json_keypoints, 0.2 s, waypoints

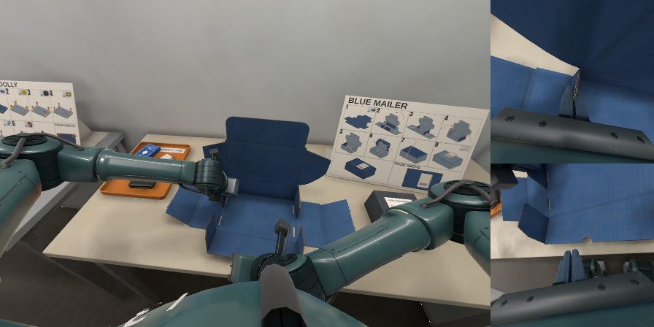R 277 39 63, 37 41 -84, 13 -91 -38, 2. L 496 134 48, 49 -1 -87, -2 -100 0, 2. Base. Camera 110 11 535, 74 10 -67, 14 -99 0
{"right": {"points": [233.2, -9.7, 163.7, 276.0, 49.1, 67.6, 278.9, 28.9, 59.2]}, "left": {"points": [437.6, 135.2, 152.6, 495.9, 122.8, 47.9, 496.5, 144.8, 47.9]}, "base": [0.0, 0.0, 0.000]}

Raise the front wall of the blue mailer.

{"right": {"points": [241.4, -5.1, 133.5, 284.6, 55.1, 38.2, 287.9, 31.3, 28.2]}, "left": {"points": [438.3, 135.6, 142.2, 494.1, 124.5, 36.0, 494.6, 144.5, 36.1]}}
